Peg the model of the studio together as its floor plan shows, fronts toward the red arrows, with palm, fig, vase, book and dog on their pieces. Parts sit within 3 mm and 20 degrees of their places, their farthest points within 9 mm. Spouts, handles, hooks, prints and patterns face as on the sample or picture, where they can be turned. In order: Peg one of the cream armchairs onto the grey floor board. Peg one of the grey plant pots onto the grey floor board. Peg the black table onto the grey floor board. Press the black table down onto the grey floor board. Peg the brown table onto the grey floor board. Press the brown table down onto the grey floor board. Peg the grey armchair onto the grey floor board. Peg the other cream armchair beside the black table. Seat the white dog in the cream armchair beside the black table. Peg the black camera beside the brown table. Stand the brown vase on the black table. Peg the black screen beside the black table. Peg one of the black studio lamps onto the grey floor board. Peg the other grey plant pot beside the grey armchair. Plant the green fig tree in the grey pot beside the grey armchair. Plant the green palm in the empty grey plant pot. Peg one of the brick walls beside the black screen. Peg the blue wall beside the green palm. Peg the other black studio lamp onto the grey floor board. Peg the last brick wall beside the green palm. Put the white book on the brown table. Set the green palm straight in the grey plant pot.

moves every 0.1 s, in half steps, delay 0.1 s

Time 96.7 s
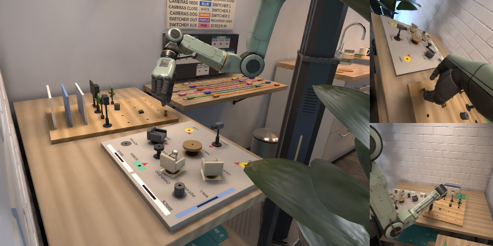C523 R484578485499600494476494403023t519527649i520585650m508553589r487549579e571542518

R500510500
R500502500
hold
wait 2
R500516500t500503500i500498500
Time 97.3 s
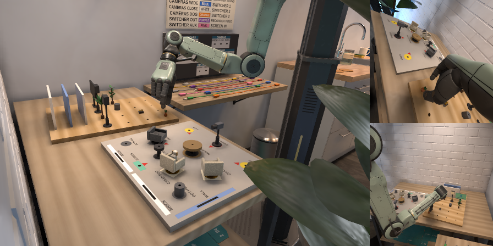C523 R484579485499600495476495403023t519527649i520585650m508553589r487549579e571542518

R500532500t500505500i500495500
R500536500i501492500
R502532501t500505500i500496500
R502524501i500496500
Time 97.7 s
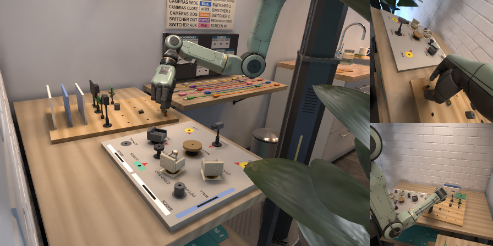C523 R484585485499600495476495403016t519532649i520580650m508553589r487549579e572542518

R500516500t500504500i500497500
R500508500t500504500
Rt500504500i500496500
R500500500t500501500i500499500
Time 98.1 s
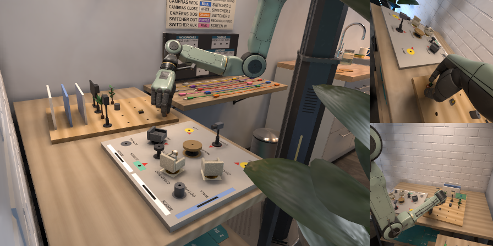C523 R484588485499600495476495403009t520536649i521576650m508553589r487549579e573542518

Rt500504499i500495499m500500499r500500499
Rt500502500i500499500m499500501r500500501
Rt500504500i500497500
Ri500498501r500500501
Rt500504500i501497500
Rt500504500i501496500
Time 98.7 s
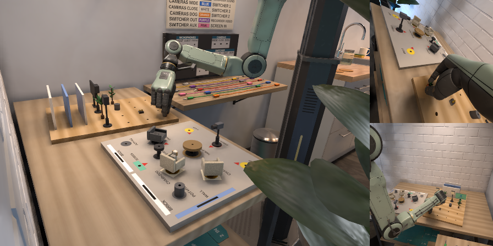C523 R484588485499600495476495403002t520541648i521571650m507553590r487549580e573542518

Rt500504500i501495500
Rt500498500i500496500
Rt500503499i500498499m500500499r500500499
Rt501509497i501494497m501500497r500500497
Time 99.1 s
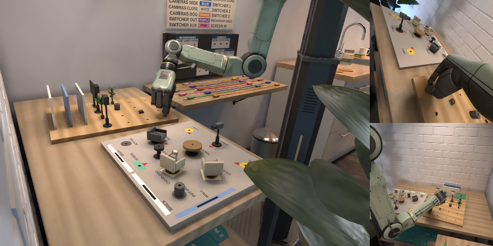C523 R484588485498600495476495403000t520541649i522568650m507553590r487549580e573542518

Rt501515495i501490496m501500496r500500496
Ri502489496m500500496
R501488498t501513496m500500496r500500496
R499468497m500500496
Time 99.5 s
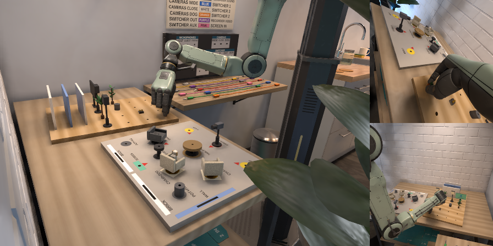C523 R484587485499600495476495403000t519544648i522568650m508553585r487549576e573542518

R501454484m500500496r500500497
R500454465m500500496r500501497
R502462440500498500500
R502476417500496500500m500500496r500501497
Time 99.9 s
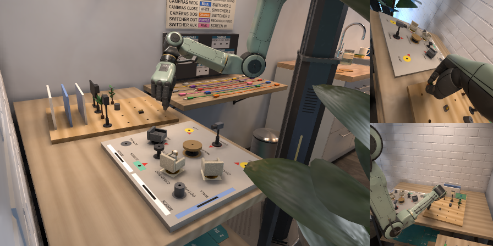C523 R485578478498600495477495403000t519544648i522568650m508553580r487550572e571542517

R502486402498496499500
R502490398498496499500m500500497r500501497
R502490398497496501500m500501498
R502488398497496501500
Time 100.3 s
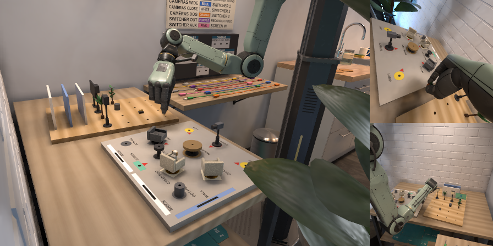C523 R485575456499600495480495402000t519544648i522568650m508553577r486551569e566542513

R502488398497496501500r500501499
R503488396499496502500
R503488396497496501500
R502488398497496501500
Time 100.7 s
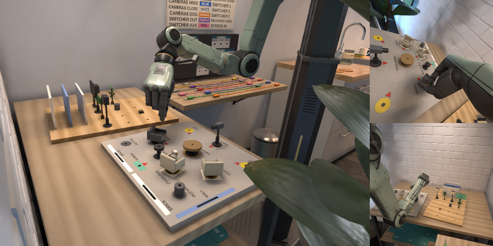C523 R486572430499600495483495402000t519544648i522568650m508554576r486552568e560540506

R503488401498496499500
R502488402
R500496416497498501500
R501508437
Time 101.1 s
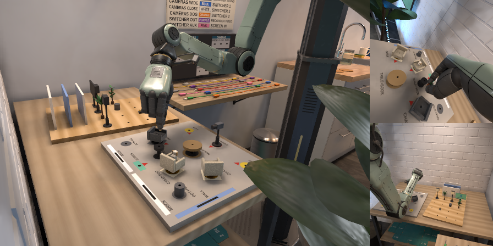C523 R486571412499600495485495401000t519544648i522568650m508554576r486552568e553536496

R501520461499498502500
R502530482
R500528496
R499516502
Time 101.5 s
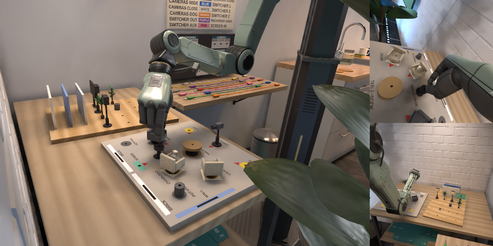C523 R487576407499600495486495401000t519544648i522568650m508554576r486552568e552535494

Rt502511496
hold
R500500500
hold
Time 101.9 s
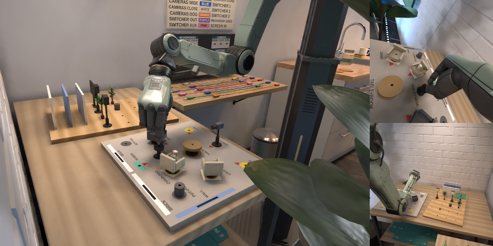C523 R487577407499600495486494401000t520544648i522568650m508554576r486552568e552535494

hold
R500502500497500501500
R502508504495500504500
R501512506495500504500
R502512504
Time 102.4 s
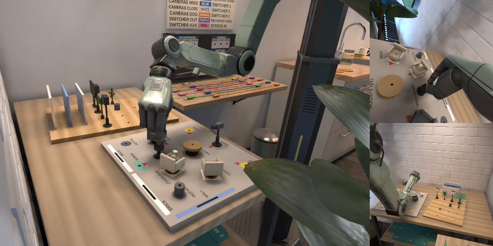C523 R487578407497600492486492401000t520544648i522568650m508554576r486552568e554536496

R500510500
R500512500
R500512500
hold
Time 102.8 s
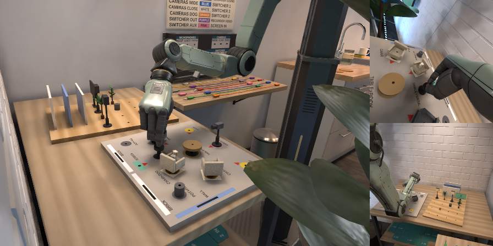C523 R487580407497600492486491401000t520544648i522568650m508554576r486552568e554536496

R500506500
R500508500
Rt503511497
R500510500500500500500
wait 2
R501508498t502508498i501492498
